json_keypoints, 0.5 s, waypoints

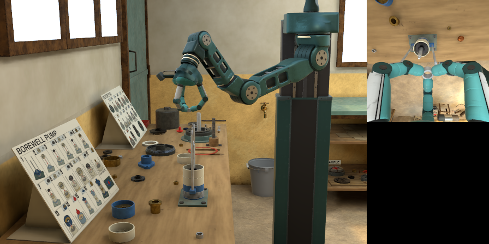R 445 -451 296, 0 0 -100, -87 49 0, 16, tips 0 -17 135, 14 8 135, -14 8 136. Base. Camera 1927 -273 565, -97 -13 -20, -13 99 -2
{"arm": {"points": [444.7, -450.1, 416.4, 460.6, -459.4, 296.5, 429.2, -441.7, 296.4], "thumb": [0.0, -16.7, 135.1], "index": [14.1, 8.1, 135.3], "middle": [-13.9, 8.0, 135.7]}, "base": [0.0, 0.0, 0.000]}

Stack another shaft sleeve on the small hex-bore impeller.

{"arm": {"points": [471.5, -433.2, 337.7, 481.4, -437.6, 217.7, 462.1, -427.8, 217.7], "thumb": [0.0, -12.1, 133.3], "index": [8.0, 4.1, 131.3], "middle": [-6.2, 3.2, 131.0]}, "base": [-0.1, 0.0, 0.000]}
